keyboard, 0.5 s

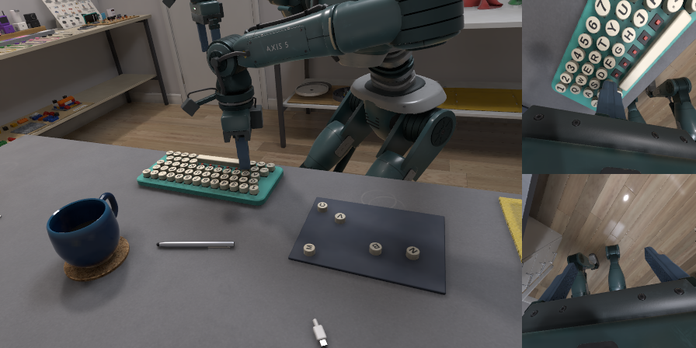R -155 198 984, 0 100 0, -41 0 91, 110. L -69 344 612, -1 100 0, 3 0 100, 0. Base. Camera 385, -5 52 85, 99 10 0

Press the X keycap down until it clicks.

L> r18
